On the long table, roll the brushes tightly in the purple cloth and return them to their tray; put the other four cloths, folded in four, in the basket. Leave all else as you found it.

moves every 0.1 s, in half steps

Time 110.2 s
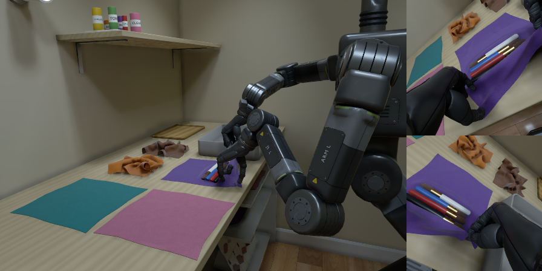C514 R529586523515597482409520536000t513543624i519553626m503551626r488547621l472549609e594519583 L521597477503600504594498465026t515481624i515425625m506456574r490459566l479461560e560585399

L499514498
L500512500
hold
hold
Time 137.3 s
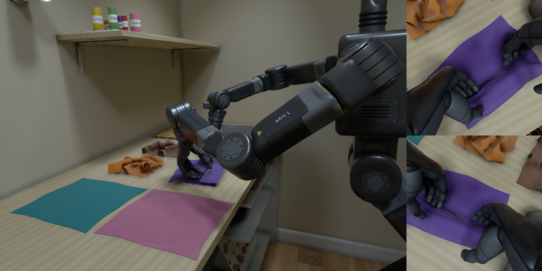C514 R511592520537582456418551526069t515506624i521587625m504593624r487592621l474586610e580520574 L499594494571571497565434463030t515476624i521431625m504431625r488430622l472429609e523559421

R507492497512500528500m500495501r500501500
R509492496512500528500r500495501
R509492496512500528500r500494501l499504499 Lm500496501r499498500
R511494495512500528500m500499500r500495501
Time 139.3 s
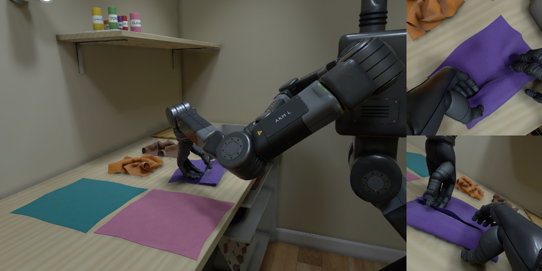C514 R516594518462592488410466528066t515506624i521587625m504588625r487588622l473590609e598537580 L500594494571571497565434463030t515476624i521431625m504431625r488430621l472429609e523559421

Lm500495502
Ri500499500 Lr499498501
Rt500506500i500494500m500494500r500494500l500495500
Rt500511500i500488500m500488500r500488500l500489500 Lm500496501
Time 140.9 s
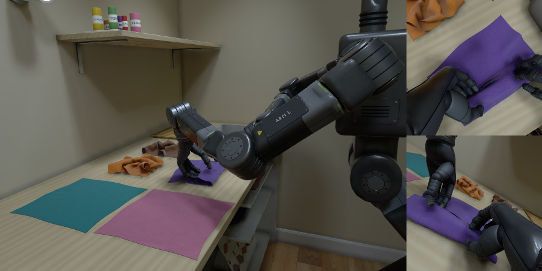C514 R516594518462592488410466528024t515527624i521562625m504570626r487563621l472563609e598536580 L499594494571571498565434463030t515476624i521431625m504431625r487430621l472429609e523559421

hold
Rm500495499r500501500 Lt500504501i500496500m500493501r500494500l500496500
Rt500498500i500506501m500500499r499506501l499507501 L502500499t500510500i500490500m500486500r500487500l501491500
Rt500488501i500515501m500509500r500512501l499516501 L502498499t500514500i500486500m500482500r500480499l501485500
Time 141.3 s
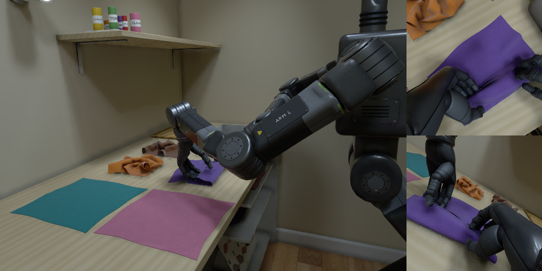C514 R516594518462592488410466528024t515528624i521563625m504570626r488564621l472563609e598536580 L500594494571571497565434463034t515478624i521429626m504430625r488429622l472426609e523559421

Rt500482501i500520501m500513500r500517501l500520500 L499498498t500514500i500487500m500478500r500478499l500487500
R499498498i500515500m500512500r500512500 L497500499t500509500m500477499r499478498
R499494498r500510499l501509499 L497500499t500504500m499480499r499480499l500497500
L497502499r499482499
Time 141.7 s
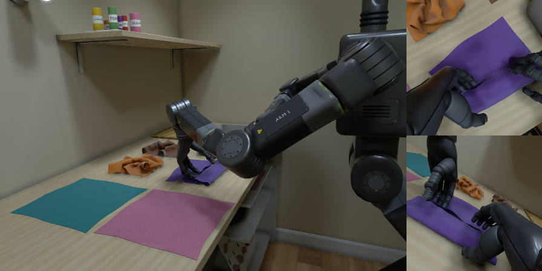C514 R516594518462592488410466528057t515511625i521583626m504583626r487580622l472584610e598537580 L499592494570571497565434463064t515493624i521414626m505413624r489415620l472411609e523558421

Rm500501500 Lm499487500
R498498501r500501500 Lr498487499
Lm499491501r498488500
Lm499492501r498489500
Lm499493501
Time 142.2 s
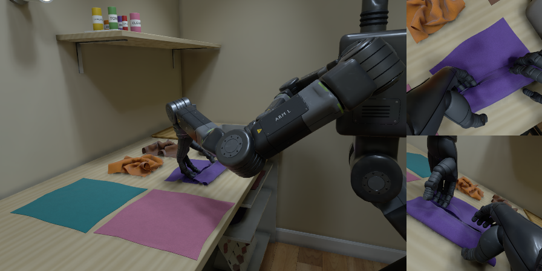C514 R516593518462592488410466528060t515509625i521584626m504584625r488585621l472587610e598536581 L499591495570571497566434463067t515493624i521414626m504409625r488411621l472411609e522558422

Lm499494501r498490500
Lm499495502
R497500499 Lm500496502r498490501
Lm500496501r498490501
Lm500496501r498491500
R499498498 Lm500497500
Lm500497500
Lm500498500
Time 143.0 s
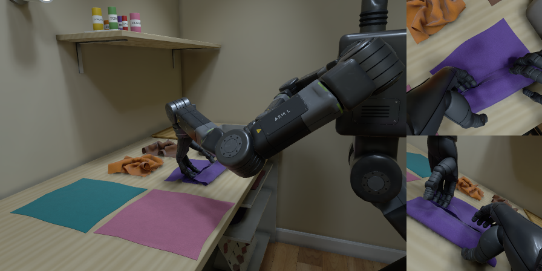C514 R515594518462592488410466528060t515509625i521584626m504584625r488585621l472587610e598536580 L499591495570571498566434463066t515493624i521414626m504411626r488412622l472411609e522558422

R499492498 L503504497503500501500
R499480498498502496500e493482503 L503498497506500508500m500498500
R498470501498502494500e492472506 L502490495507500517500m500499500r498491500
R498468501497500493500 L503484497510500522500m500501500
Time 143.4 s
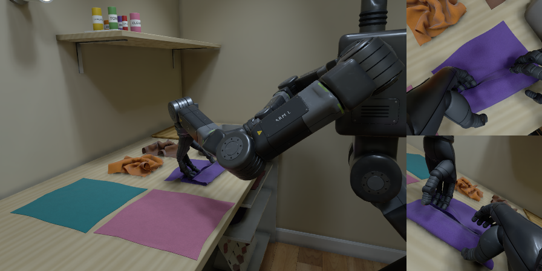C514 R515590518463592487410468529060t515509625i521584626m504584625r488585621l472587610e597533581 L499590495565576499569440461067t515493624i521414626m504409626r486407622l472411609e523559419

R499468503497500493500 L506480498510500524500m500503500r499497500
R502464506497500493500 L510478498510498524500m500503500r501506500
R503464512499502492500 L512480497507498527500r502508500
R503464518499504492500 L515482495506498530500r502507500
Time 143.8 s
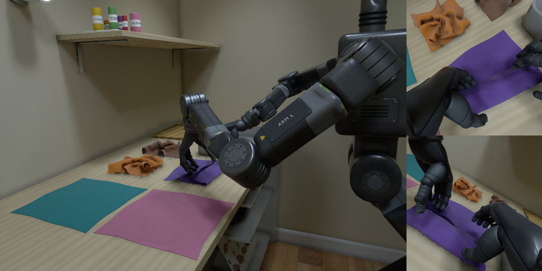C514 R515585519468594486408473530060t515509625i521584626m504584625r488585621l472587610e597528583 L499588495553584504578453458066t515493624i521414626m504412626r486407622l472411609e524561414

R504468524500504491500 L522484495505498533500r501504500
R506470528500504491500 L525486493505498533500
R505468533501506493500 L528488494504496535500
R506468534501506493500e514464513 L532490493503496536500
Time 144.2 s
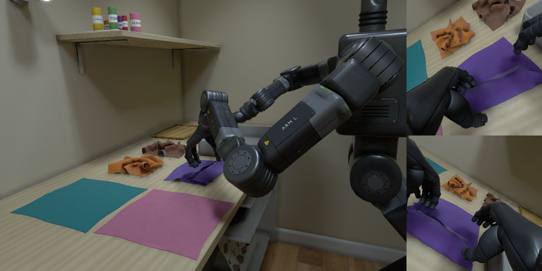C514 R516578525473596487408479533060t515509625i521584626m504584625r488585621l472587610e600522585 L503585494529595509588477459065t515493624i521414626m504412626r488413622l472411609e527564408

R507470532500506491500 L534490494502496534500
R507472532500506491500 L533490495502496534500
R507472532501506493500 L530490494502496534500
R505472533501504493500 L532492493503496532500
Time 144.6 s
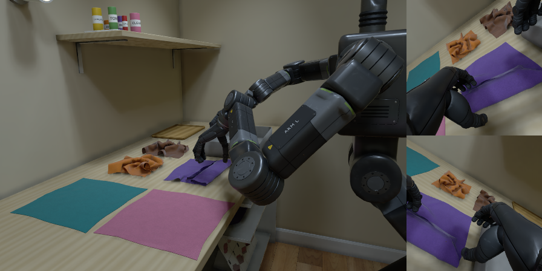C514 R518572532478597488409484537060t515509625i521584626m504584625r488585621l472587610e603516587 L508583493504599511592500461065t515493624i521414626m504412626r488413622l472411609e530567405

R505472526501504493500 L530492494502496530500e508506494
R505474526501504493500 L528494494502496530500e506506498
R506476524502504495500 L524494496501496528500e506506499
R506478524502504495500 L524496496502496525500
